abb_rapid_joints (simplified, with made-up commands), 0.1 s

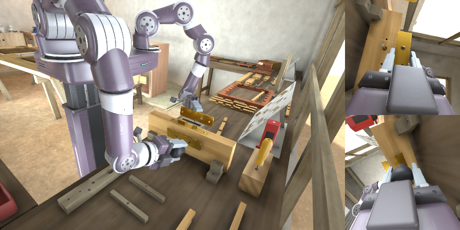R joints 11 64 52 64 -86 -70 99, 417 -45 118, 24 91 -34, -23 -28 -93, 49. L joints 40 71 52 77 -85 -91 70, 377 163 162, 71 -71 -1, 1 -1 100, 41. Torso joints 851. Base. Camera 655 -482 504, -48 75 -45, 82 56 7
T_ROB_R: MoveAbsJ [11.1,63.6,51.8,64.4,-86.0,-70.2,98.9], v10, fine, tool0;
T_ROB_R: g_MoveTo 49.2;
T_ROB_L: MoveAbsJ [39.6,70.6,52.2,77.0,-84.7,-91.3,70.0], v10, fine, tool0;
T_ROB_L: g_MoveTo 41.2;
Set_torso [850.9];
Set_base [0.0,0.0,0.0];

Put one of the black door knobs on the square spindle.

T_ROB_R: MoveAbsJ [10.8,72.0,47.8,56.9,-91.5,-77.1,98.7], v400, fine, tool0;
T_ROB_R: g_MoveTo 39.2;
T_ROB_L: MoveAbsJ [39.6,70.7,52.2,77.0,-84.8,-91.4,70.0], v10, fine, tool0;
T_ROB_L: g_MoveTo 31.2;
Set_base [0.1,0.0,0.0];
